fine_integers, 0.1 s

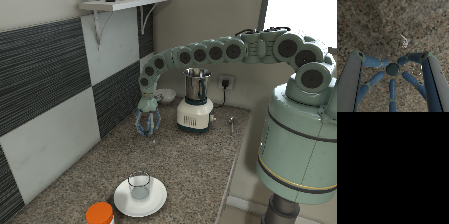R 679 -50 53, 8 -1 -100, -23 97 -2, 38, tips 0 -23 192, 23 -8 192, 15 21 191, -15 21 191, -23 -8 192. Camera 171 865 738, 34 -81 -48, -92 -39 0
67916,-4979,5283,-3584,30396,-226,3784,0,-2304,19159,2339,-760,19172,1547,2129,19132,-1529,2104,19146,-2330,-757,19172

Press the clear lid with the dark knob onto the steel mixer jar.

67972,-4997,4740,-3582,30364,-244,2908,0,-1810,19159,1839,-560,19172,1247,1729,19132,-1229,1705,19146,-1831,-557,19172
